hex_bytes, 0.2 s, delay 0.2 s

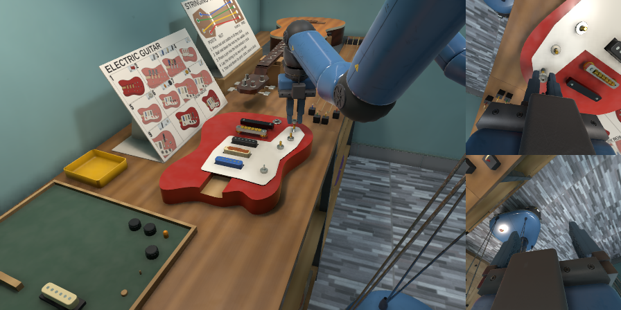R 474 410 961, 0 100 0, 74 0 67, 94. L 154 436 836, 0 100 0, -100 0 3, 17. Base. Camera 529, -2 55 83, 100 4 0

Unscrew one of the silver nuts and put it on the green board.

80080080080080080000098E9F57AC7FA805971FFF800800800
